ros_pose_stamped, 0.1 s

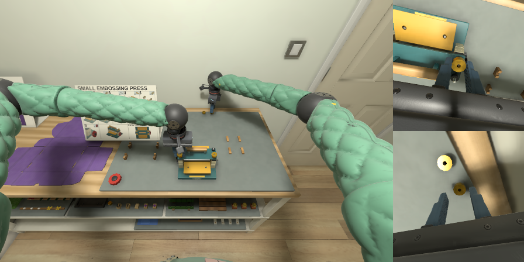R 962 -105 55, 0 1 -100, 96 -27 0, 39. L 542 73 130, 1 0 -100, 2 100 0, 24. Base. Camera 149 2 664, 71 0 -71, 0 -100 0
right_pose: {position: {x: 0.9616, y: -0.1047, z: 0.0549}, orientation: {x: -0.798, y: -0.602, z: -0.001, w: 0.003}}
right_gripper: {position: 0.0390}
left_pose: {position: {x: 0.5423, y: 0.0734, z: 0.1296}, orientation: {x: 0.011, y: 1.000, z: 0.001, w: 0.003}}
left_gripper: {position: 0.0236}
base: {forward: 0.0000, left: 0.0000, turn_left: 0.000}

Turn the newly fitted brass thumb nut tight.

right_pose: {position: {x: 0.9614, y: -0.1045, z: 0.0553}, orientation: {x: -0.798, y: -0.602, z: -0.002, w: 0.003}}
left_pose: {position: {x: 0.5406, y: 0.0721, z: 0.1303}, orientation: {x: 0.272, y: 0.962, z: -0.001, w: -0.001}}
left_gripper: {position: 0.0103}
base: {forward: -0.0001, left: 0.0000, turn_left: 0.000}
